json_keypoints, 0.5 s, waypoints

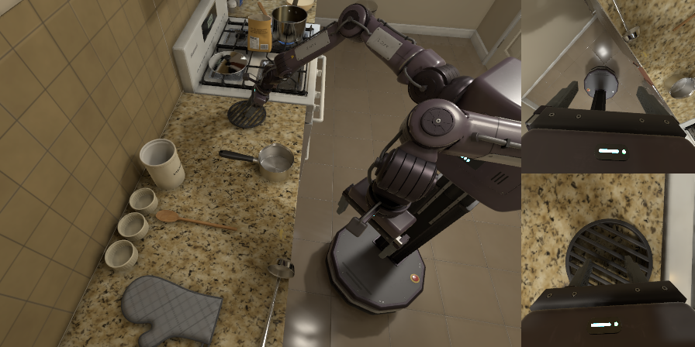R 310 -802 951, 40 -30 -87, -60 -80 0, 60. L 509 -61 1273, 0 0 -100, 0 -100 0, 110. Camera 819 1 1822, -33 -46 -83, -81 59 0
{"right": {"points": [262.4, -766.0, 1055.4, 334.2, -769.3, 951.2, 286.3, -833.8, 951.2]}, "left": {"points": [509.3, -60.9, 1392.7, 509.3, -125.9, 1272.7, 509.4, 4.1, 1272.8]}}

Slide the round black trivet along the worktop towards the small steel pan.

{"right": {"points": [261.9, -765.3, 1044.1, 333.5, -768.5, 939.8, 285.7, -833.0, 939.8]}, "left": {"points": [508.9, -60.8, 1392.9, 509.1, -125.8, 1272.9, 509.1, 4.2, 1272.8]}}
